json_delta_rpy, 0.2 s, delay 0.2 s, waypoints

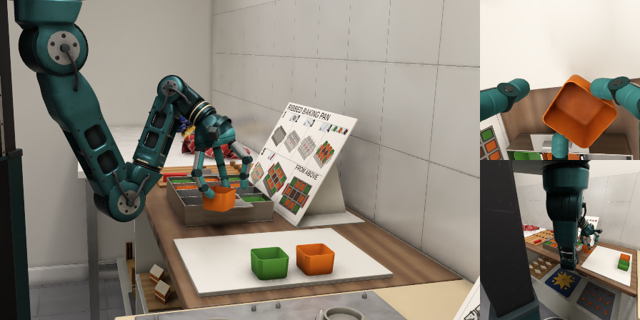R 392 159 126, 28 -9 -96, -92 27 -29, 69, tips 0 -42 152, 37 21 153, -37 22 152. Base. Camera 608 -1002 424, -16 97 -20, 99 16 2

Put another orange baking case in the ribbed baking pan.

{"arm": {"position": {"x": -55.8, "y": 117.9, "z": -1.3}, "rotation": {"roll": 0.4, "pitch": -0.3, "yaw": 24.0}, "grip": 0.45, "thumb": {"thumb_x": 0.0, "thumb_y": 0.2, "thumb_z": 0.5}, "index": {"index_x": -1.8, "index_y": -0.9, "index_z": -0.1}, "middle": {"middle_x": 2.1, "middle_y": -1.0, "middle_z": 0.0}}, "base": {"forward": 0.3, "left": 0.0, "turn_left": 0.0}}
